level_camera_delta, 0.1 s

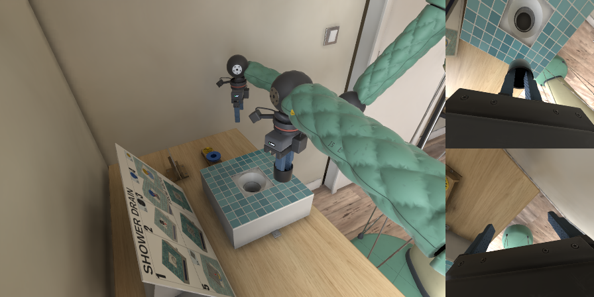R 39 491 946, 0 100 0, 19 0 98, 110. L 129 407 462, 0 100 1, 74 -1 67, 20. Base. Camera 611, -4 58 81, 100 7 0

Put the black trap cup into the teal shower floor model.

R500500500500500500500 L461504538500500500505 B500500500
